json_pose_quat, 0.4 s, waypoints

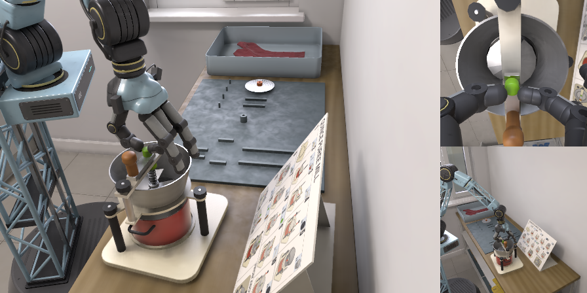R 392 -453 239, 1 -3 -100, 86 -50 2, 12, tips 0 -20 158, 30 96 176, 0 15 160, -30 95 176. Base. Camera 494 -1171 711, 6 83 -56, 99 -12 -7
{"arm": {"position": [0.392, -0.453, 0.239], "rotation": [0.013, 0.867, 0.498, -0.003], "gripper": 0.012, "thumb": [0.000, -0.020, 0.158], "index": [0.030, 0.096, 0.176], "middle": [0.000, 0.015, 0.160], "ring": [-0.030, 0.095, 0.176]}, "base": [0.000, 0.000, 0.000]}

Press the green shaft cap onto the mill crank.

{"arm": {"position": [0.392, -0.453, 0.230], "rotation": [0.012, 0.867, 0.498, -0.004], "gripper": 0.000, "thumb": [0.000, -0.010, 0.153], "middle": [0.000, -0.001, 0.152]}}
